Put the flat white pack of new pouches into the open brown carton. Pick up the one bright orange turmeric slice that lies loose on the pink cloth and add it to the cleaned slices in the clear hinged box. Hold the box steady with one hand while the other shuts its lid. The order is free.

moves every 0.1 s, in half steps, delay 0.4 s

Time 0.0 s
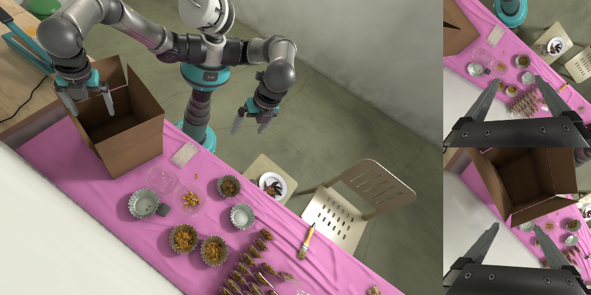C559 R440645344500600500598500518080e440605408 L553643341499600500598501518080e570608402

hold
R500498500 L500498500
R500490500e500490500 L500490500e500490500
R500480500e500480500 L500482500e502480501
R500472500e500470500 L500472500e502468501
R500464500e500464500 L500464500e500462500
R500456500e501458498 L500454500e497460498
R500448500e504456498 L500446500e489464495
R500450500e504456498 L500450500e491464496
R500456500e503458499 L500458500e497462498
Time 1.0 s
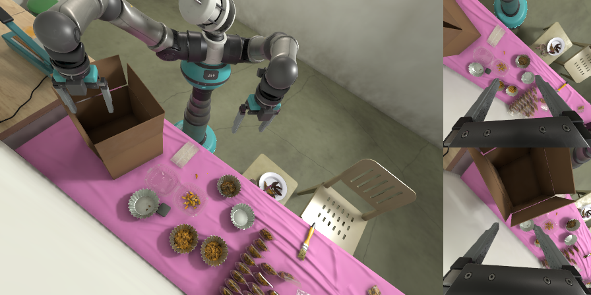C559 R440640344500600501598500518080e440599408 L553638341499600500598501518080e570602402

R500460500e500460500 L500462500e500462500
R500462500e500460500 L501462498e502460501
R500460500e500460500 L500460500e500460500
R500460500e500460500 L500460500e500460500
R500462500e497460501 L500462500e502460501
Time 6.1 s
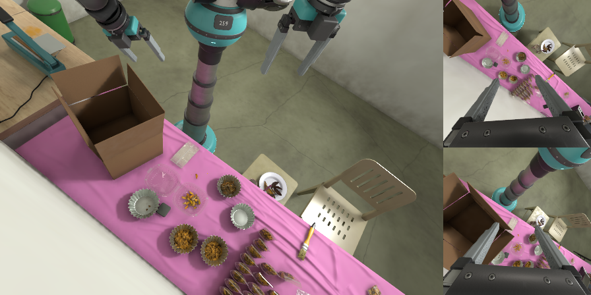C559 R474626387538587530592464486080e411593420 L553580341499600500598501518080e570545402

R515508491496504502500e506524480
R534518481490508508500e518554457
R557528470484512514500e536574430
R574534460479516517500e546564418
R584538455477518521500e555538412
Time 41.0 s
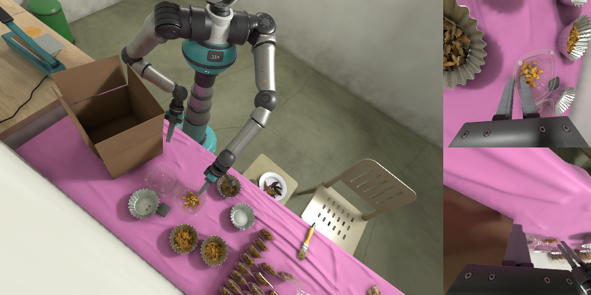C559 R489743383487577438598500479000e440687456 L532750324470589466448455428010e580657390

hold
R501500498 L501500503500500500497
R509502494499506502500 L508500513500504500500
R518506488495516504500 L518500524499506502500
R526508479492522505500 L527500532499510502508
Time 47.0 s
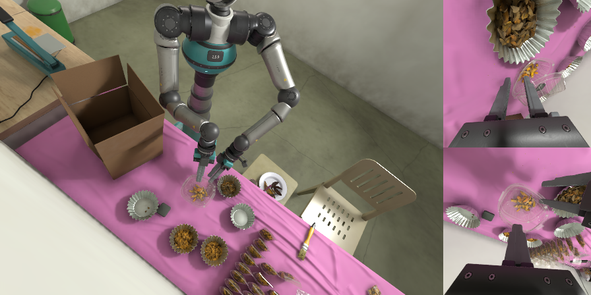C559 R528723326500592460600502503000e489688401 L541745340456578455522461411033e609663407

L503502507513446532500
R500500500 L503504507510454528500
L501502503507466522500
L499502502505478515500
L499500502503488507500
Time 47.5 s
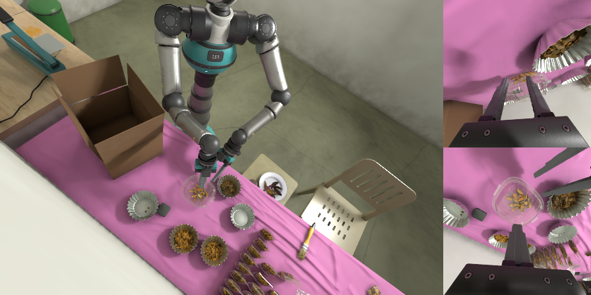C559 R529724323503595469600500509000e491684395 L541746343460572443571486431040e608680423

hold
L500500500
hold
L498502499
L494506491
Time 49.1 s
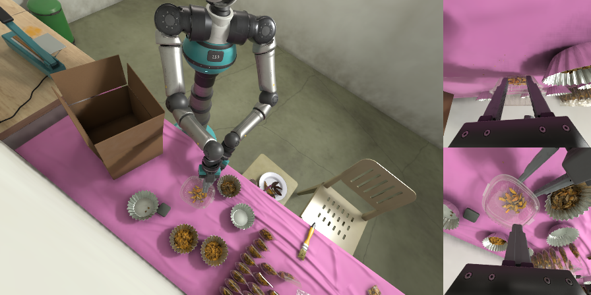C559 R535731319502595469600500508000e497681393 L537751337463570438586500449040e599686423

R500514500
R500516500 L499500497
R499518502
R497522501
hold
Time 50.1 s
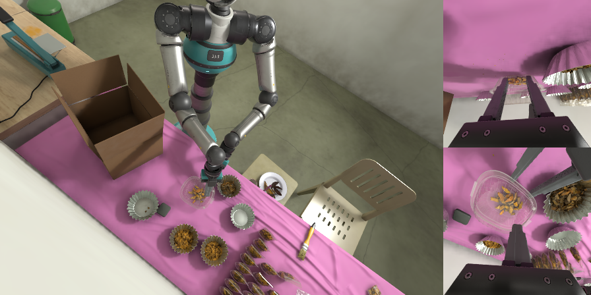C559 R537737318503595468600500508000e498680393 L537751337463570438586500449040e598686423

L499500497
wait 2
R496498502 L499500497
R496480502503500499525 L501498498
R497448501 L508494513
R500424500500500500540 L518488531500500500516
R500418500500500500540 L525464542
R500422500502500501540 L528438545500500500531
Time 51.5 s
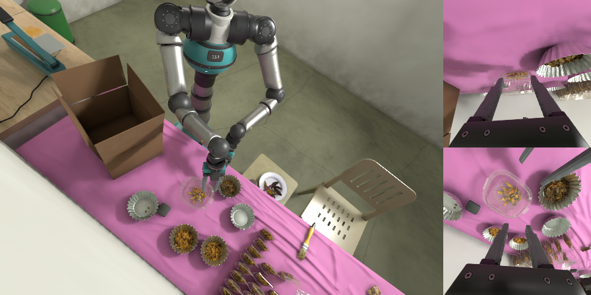C559 R537716318503595469600500509046e498677390 L543738346463569438586500449069e610683431

R500500500 L503494502
L500500500
hold
hold
hold
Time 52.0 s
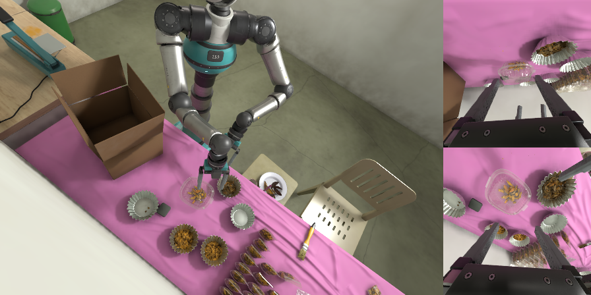C559 R537713318503595469600500509080e498677389 L546728350463569438586500449080e616679433

hold
L499500502
hold
hold
hold
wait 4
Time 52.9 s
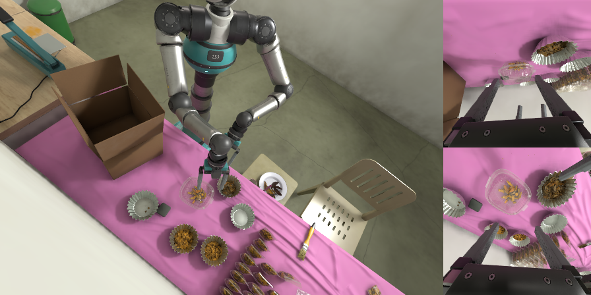C559 R537713318503595469600500509080e498677389 L545728350463569438586500449080e616679433

hold
hold
hold
hold
hold
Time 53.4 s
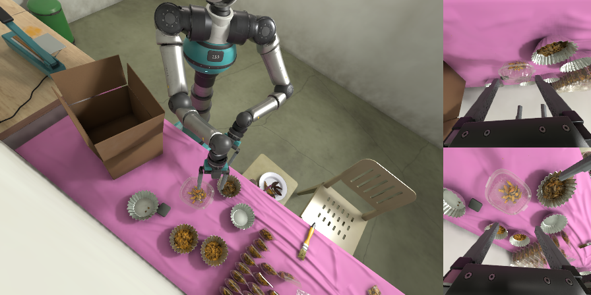C559 R537713318503595469600500509080e498677389 L545728350463569438586500449080e616679433

done
